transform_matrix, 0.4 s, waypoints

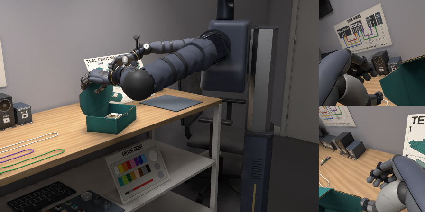R 631 -215 1084, 4 82 -57, 100 -6 -1, 29, tips 15 25 124, 21 69 125, 4 69 125, -13 70 122, -27 72 109. L 569 162 1082, 60 -32 -73, -80 -15 -59, 29, tips 15 -25 124, 21 -69 126, 4 -70 125, -12 -70 122, -28 -72 109. Base. Camera -121 1450 1418, 28 -92 -28, -96 -29 -1
right matrix: 0.044 0.998 0.042 0.631 0.570 -0.060 0.819 -0.215 0.820 -0.012 -0.572 1.084; gripper: 0.029; thumb: 0.015 0.025 0.124; index: 0.021 0.069 0.125; middle: 0.004 0.069 0.125; ring: -0.013 0.070 0.122; little: -0.027 0.072 0.109
left matrix: -0.080 -0.796 0.600 0.569 -0.937 -0.145 -0.318 0.162 0.340 -0.588 -0.734 1.082; gripper: 0.029; thumb: 0.015 -0.025 0.124; index: 0.021 -0.069 0.126; middle: 0.004 -0.070 0.125; ring: -0.012 -0.070 0.122; little: -0.028 -0.072 0.109
base: 0.000 0.000 0.000

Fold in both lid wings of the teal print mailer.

right matrix: 0.044 0.998 0.045 0.631 0.570 -0.062 0.819 -0.215 0.820 -0.011 -0.572 1.084
left matrix: -0.104 -0.963 0.249 0.611 -0.768 -0.082 -0.635 0.195 0.631 -0.258 -0.731 1.081; middle: 0.004 -0.069 0.125; ring: -0.012 -0.069 0.122; little: -0.027 -0.071 0.110
